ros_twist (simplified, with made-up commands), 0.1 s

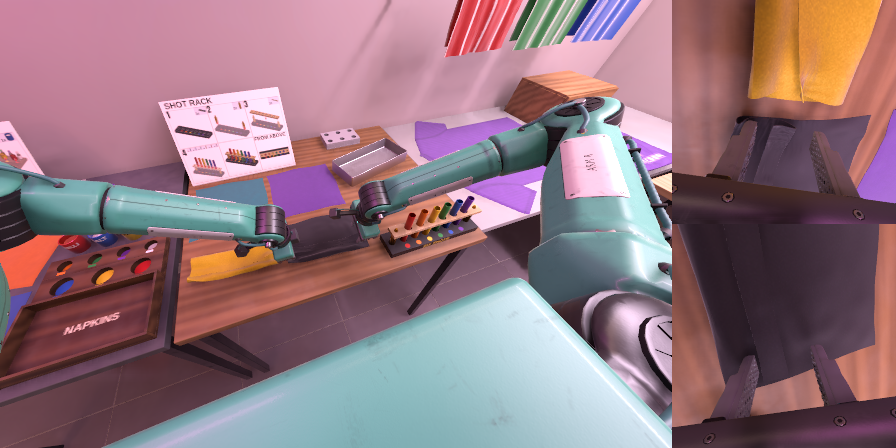R 517 -245 845, 30 2 -95, 95 -6 30, 50. L 530 -23 845, 30 -13 -94, 95 -4 31, 50. Base. Camera 127 -28 1419, 60 -22 -77, -35 -94 0

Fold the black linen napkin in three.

right_twist: {linear: {x: 0.051, y: -0.002, z: 0.028}, angular: {x: 0.00, y: 0.00, z: 0.00}}
right_gripper: {position: 0.050}
left_twist: {linear: {x: 0.051, y: -0.001, z: 0.027}, angular: {x: 0.00, y: 0.00, z: 0.00}}
left_gripper: {position: 0.050}
cmd_vel: {linear: {x: 0.000, y: 0.000}, angular: {z: 0.00}}
